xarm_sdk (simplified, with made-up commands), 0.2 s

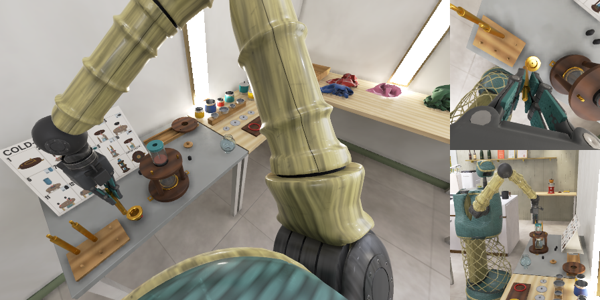R 561 26 209, 0 0 -100, 37 -93 0, 11. Camera 113 -54 669, 56 -47 -68, -64 -77 0
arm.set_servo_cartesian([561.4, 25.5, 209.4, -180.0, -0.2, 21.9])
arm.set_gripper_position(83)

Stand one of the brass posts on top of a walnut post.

arm.set_servo_cartesian([547.0, -22.6, 236.1, -180.2, 0.2, 21.9])
arm.set_gripper_position(0)
